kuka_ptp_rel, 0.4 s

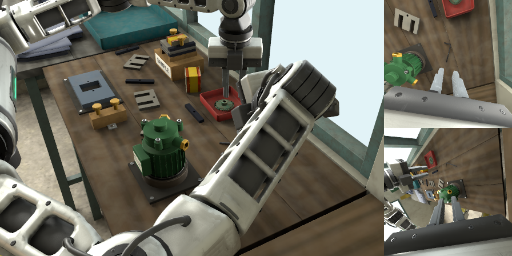R joints 97 58 -82 91 -49 78 34, 466 -177 273, -1 71 -71, 0 -71 -71, 18. L joints 105 5 -101 55 108 -90 -67, 546 28 199, 0 0 -100, 91 -42 0, 22. Torso joints 373. Base. Camera 214 -665 679, 25 76 -60, 94 -34 -3

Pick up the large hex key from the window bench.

L: PTP_REL {A1 -1.27, A2 0.33, A3 -0.25, A4 0.86, A5 -0.86, A6 1.24, A7 0.44}
